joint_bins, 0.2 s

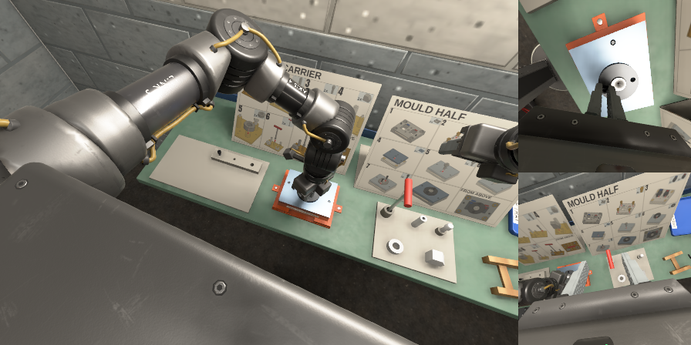R joints 121 29 -116 136 -70 -22 11, 510 -200 364, 57 3 -82, 6 -100 0, 60. L joints 84 0 -120 87 -60 -4 59, 471 37 74, 0 0 -100, 89 -47 0, 11. Torso joints 910. Base. Head 25 58. Camera 112 29 731, 48 22 -85, 42 -91 0

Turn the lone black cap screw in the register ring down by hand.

128 128 128 128 128 128 128 139 137 122 112 131 143 136 54 0 128 128 128 128 128 128
